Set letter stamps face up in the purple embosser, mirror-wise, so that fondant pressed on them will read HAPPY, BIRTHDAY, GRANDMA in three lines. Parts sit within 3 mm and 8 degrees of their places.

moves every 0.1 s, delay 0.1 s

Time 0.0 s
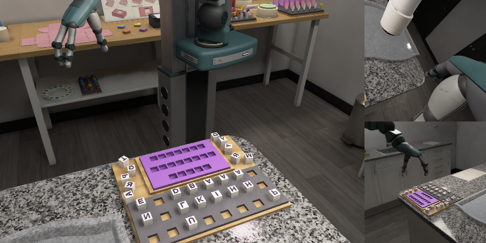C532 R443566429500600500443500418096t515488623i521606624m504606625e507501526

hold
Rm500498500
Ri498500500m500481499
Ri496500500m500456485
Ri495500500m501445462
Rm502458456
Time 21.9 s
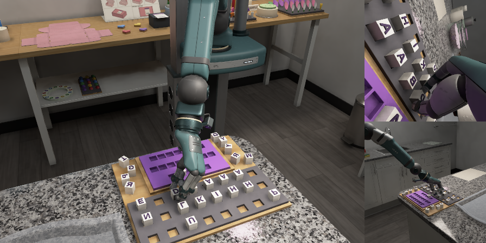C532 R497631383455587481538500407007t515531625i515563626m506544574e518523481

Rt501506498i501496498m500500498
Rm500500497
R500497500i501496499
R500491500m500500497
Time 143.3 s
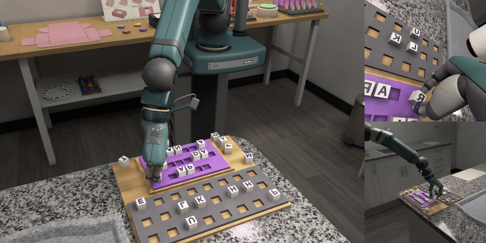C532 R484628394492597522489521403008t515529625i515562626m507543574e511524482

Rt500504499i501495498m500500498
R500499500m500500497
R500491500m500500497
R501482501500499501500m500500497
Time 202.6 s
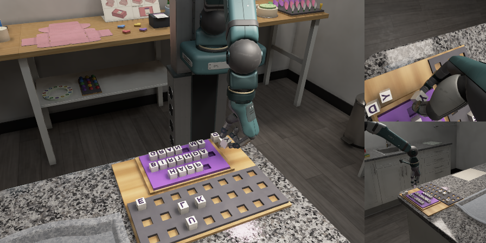C532 R530622419452582530564556448007t515531624i516563625m507544569e532514489

R497501495507465501500
R496501495507465500500
R496501494508465499500
R496501494508466498500
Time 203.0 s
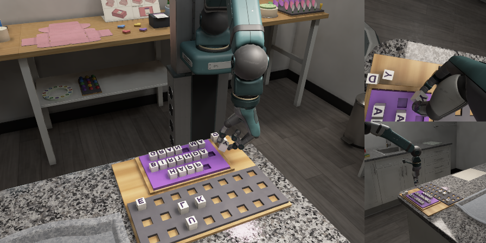C532 R528622416440579511579561491007t515531624i516563625m507544569e533517485

R495502495508466497500
R495502495507468497500
R495502495506471496500
R496502495505477496500
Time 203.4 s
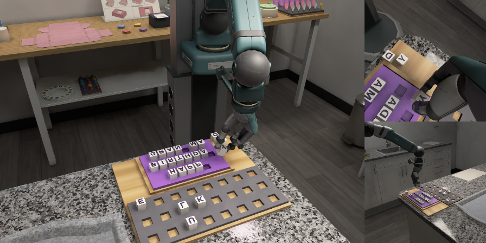C532 R526623413443582491575556534007t515531624i516563625m507544569e533521481

R497502497504482497500
R499501498502490498500
R500500500
hold
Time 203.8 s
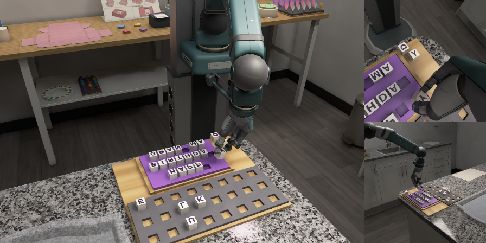C532 R525623411450585482565551556007t515531624i516563625m507544569e533524480

hold
R500506499501500500500
R500512499502499500500
R500513499
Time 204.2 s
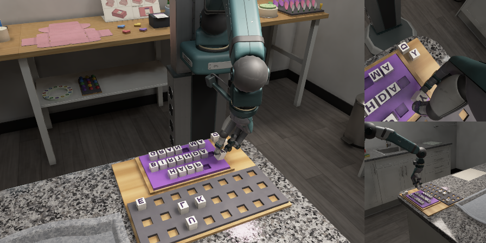C532 R525625411450585482565550557007t515531624i516563625m507544569e533524479

R500508500t501503499
Rt500501500i500499500
Rt500499500i500501500
Rt500497500i500504500
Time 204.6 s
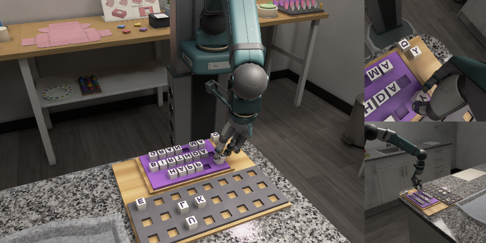C532 R525628411450585483565550558008t515530624i516563626m507544569e533526478

Rt500495500i500505500
Rt500495500i500505500m500500502
Rm500499503
Rm499500505
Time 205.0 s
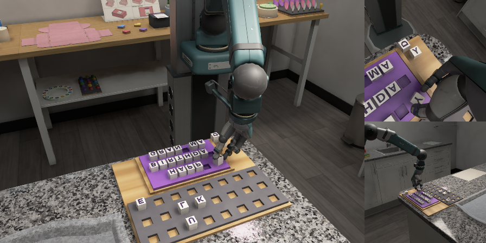C532 R525628411450585483565550558015t515526624i516569626m507543570e533526478

Rm499500502
Rm500500502
Ri499500500m500500502
R500499500
Rm500501501
hold
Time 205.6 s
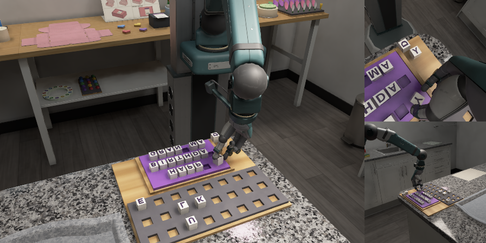C532 R525628411450585483565550558016t515525624i515570626m506543574e533526478

hold
R500496500t501503499i501496499m500500499
R500491500t501504499i501495499m500500497
R500486500t500502500i500497500m500500499
R500484500499501500500t500502500i500498500m500500499
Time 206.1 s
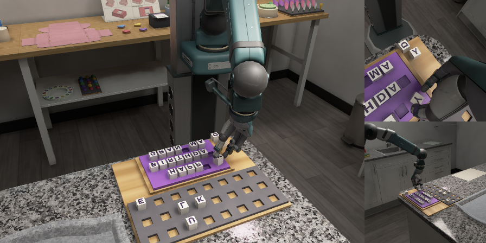C532 R525626411450585483565550558013t515527624i516567625m506544573e533525478

R500488500497505501500i500498500m500500498
R500494500493511502500t500498500i500502500m500500502
R501497499489516502500
R501497500487520502500t500498501m500500502
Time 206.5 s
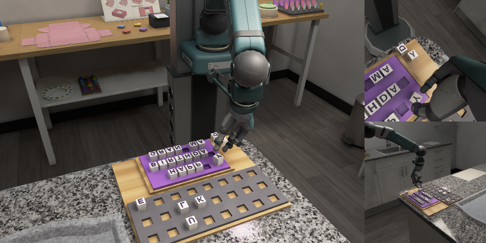C532 R525621410448584482568553550011t515528624i516565625m506543571e533522481

R500497500485524501500m500500501
R499498499483526499500
R499499499483527498500
R499499500483527496500
